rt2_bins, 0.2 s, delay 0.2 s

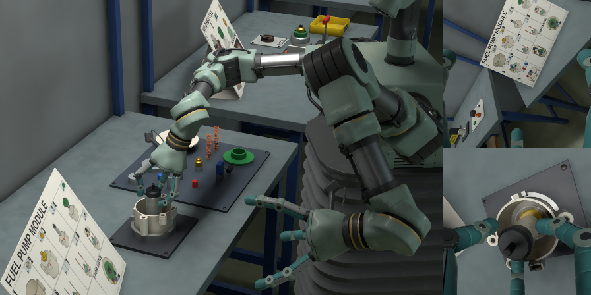R 589 -63 107, 39 0 -92, -90 -19 -38, 50, tips 0 -33 147, 28 17 146, -28 17 147. L 387 480 331, 82 -43 -37, -56 -72 -41, 142, tips 0 82 147, 71 -41 147, -71 -41 147. Base. Camera 575 1544 1062, -9 -89 -46, -100 9 2

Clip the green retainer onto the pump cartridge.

0 128 126 147 131 126 128 141 128 122 128 133 130 128 123 130 128 128 128 128 128 128 128 0 128 128 128 128 128 128 128 128 128 128 128 128
